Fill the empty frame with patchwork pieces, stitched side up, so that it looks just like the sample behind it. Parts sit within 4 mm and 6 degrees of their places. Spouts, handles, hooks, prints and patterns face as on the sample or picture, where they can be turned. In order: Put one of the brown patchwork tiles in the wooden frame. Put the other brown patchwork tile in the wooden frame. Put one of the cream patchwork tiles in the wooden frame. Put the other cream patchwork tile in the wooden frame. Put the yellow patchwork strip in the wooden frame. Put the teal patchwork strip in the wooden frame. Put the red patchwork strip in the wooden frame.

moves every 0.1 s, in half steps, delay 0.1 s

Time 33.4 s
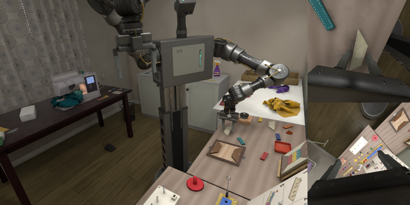C522 R483536401500600500593500537110e450467455 L610669511500600501418500558049e666576499

hold
hold
hold
L500500502500500500486
hold
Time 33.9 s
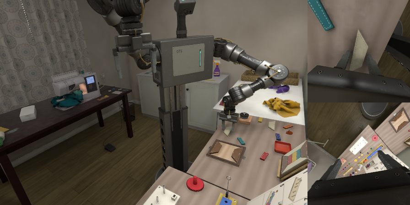C522 R483536401500600500593500537110e450468455 L610670511500600501418500558047e666576499

hold
L500500500
L500494500
L500482500
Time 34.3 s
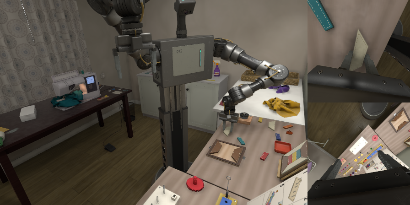C522 R483536401500600500593500537110e450468455 L610669511500600501418500558036e666576499

L498460498
L497434495500502500500
L491422482500512500500
L485428464500526500500
